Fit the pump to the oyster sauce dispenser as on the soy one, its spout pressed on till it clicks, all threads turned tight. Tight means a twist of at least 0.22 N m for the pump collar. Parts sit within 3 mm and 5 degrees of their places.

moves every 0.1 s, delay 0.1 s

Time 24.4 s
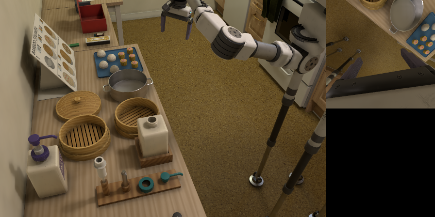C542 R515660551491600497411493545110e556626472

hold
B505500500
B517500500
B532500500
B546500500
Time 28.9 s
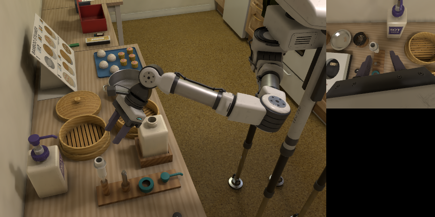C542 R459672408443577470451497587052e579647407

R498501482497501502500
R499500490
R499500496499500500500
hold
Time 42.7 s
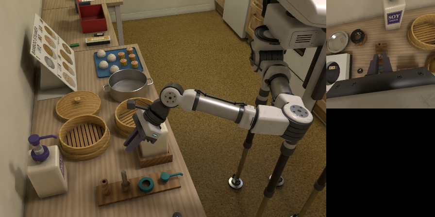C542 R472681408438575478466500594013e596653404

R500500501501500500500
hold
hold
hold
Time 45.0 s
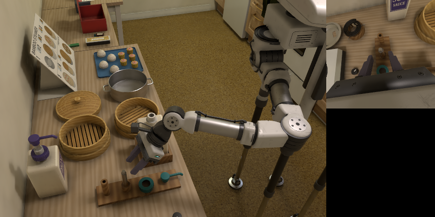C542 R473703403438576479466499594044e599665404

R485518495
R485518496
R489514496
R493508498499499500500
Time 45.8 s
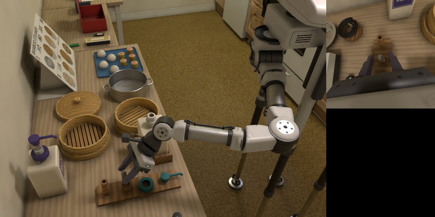C542 R465712401438576478466499594044e592669405

hold
hold
hold
hold
hold
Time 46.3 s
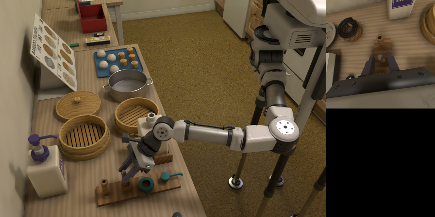C542 R465712401438576478466499594027e592669405

hold
hold
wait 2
R500490500
R500479500
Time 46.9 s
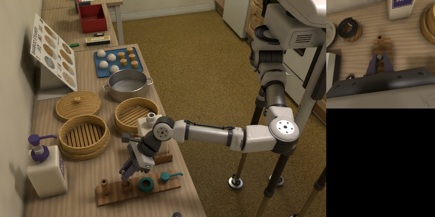C542 R465712401438576478466499594016e592669405

R501466501
R503457504
R508452510
R514452516e510473498
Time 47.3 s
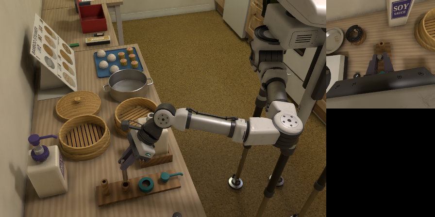C542 R466696402438576478466499594016e592662405

R519455522e513474499
R522458526e514475500
R522460527e513476501
R522461527e512477502
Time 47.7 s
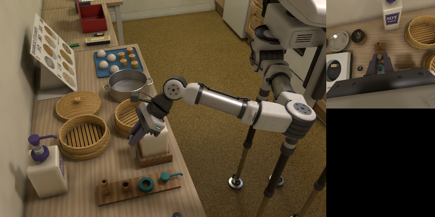C542 R475677412438575478466500594017e597651404

R522462526e513479502
R521464524e510479503
R516470520
R512477515
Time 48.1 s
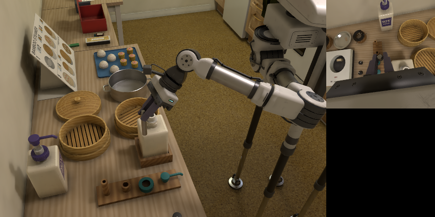C542 R485661422438575478466500594017e603641405

R508485510
R504492506
R501497502
R500498500
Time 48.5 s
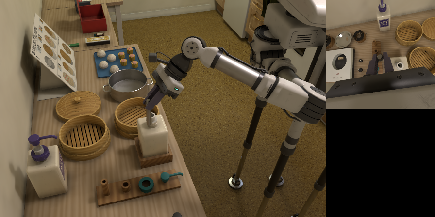C542 R488655426439576478466500594017e604637406

R500499500
hold
hold
R501501509
R501502520
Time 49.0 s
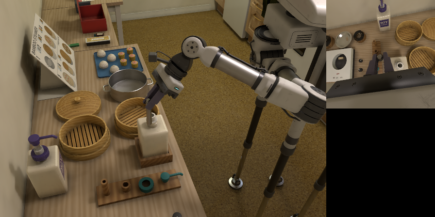C542 R488655426439576478466500594017e604637406

R502503530500500501500
R502504535
R502505530
R501507522
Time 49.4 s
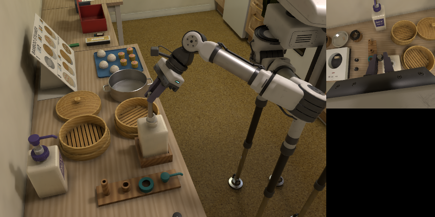C542 R489656438438575478466499594017e601636406

R501511512
R500514505e501504500
R500516501e502506500
R500518500e502508499
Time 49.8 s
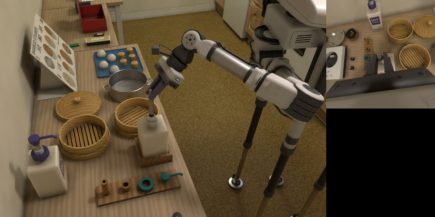C542 R489661444438575478466499594017e598636406

R500524500e502512497
R500531500e501515497
R500531500e501516497
R500527500e500514498
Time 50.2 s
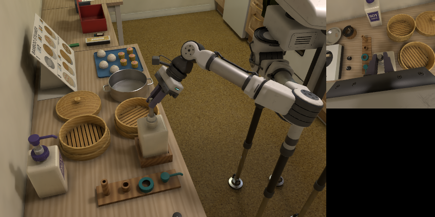C542 R489671444438575478466499594017e599641405

R500519500e502509498
R500511500
R501505500
hold
